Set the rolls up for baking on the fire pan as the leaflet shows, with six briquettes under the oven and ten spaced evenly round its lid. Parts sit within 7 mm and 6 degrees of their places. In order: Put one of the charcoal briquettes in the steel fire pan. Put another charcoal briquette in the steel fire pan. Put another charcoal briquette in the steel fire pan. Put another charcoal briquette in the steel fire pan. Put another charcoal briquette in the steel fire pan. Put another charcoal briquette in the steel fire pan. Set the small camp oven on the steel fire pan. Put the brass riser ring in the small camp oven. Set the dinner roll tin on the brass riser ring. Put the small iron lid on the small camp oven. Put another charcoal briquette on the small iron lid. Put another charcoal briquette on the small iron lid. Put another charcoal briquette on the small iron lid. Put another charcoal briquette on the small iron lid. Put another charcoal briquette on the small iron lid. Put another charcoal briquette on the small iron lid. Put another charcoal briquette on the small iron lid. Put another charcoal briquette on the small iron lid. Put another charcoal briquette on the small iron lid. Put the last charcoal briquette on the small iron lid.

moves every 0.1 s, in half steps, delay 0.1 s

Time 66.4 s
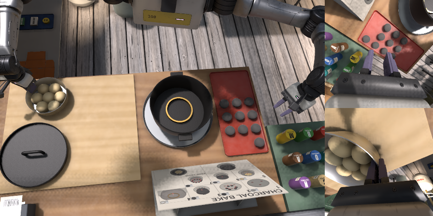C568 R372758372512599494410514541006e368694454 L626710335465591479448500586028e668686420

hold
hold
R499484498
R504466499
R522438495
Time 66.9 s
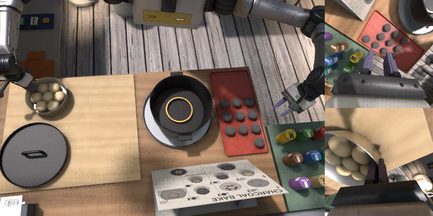C568 R372757372512599495409513541005e368694455 L626710335465591479448500586028e668686420

R547416494
R580414489
R607428487
R624444487
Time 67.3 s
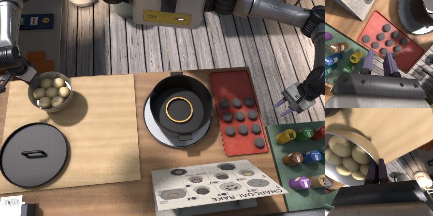C568 R384741371511599494409512541005e368693455 L626710335465591479448500586028e668686420

R630454486
R632460486
R634464485e512480433
R635466487e516474422
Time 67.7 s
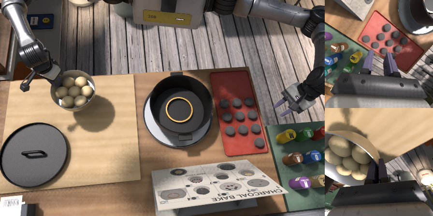C568 R411732368511599494410512541005e369691446 L626710335465591479448500586028e668686420

R634464485e521474414
R635466487e529474406
R635466487e538470401
R634466485e547468397
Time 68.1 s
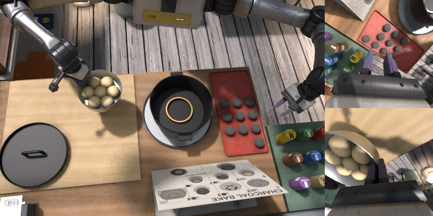C568 R439726366511599494410512541005e374686428 L626710335465591479448500586028e668686420

R634464485e559466394
R634466485e571466394
R634466485e580462399
R634464485e588462404
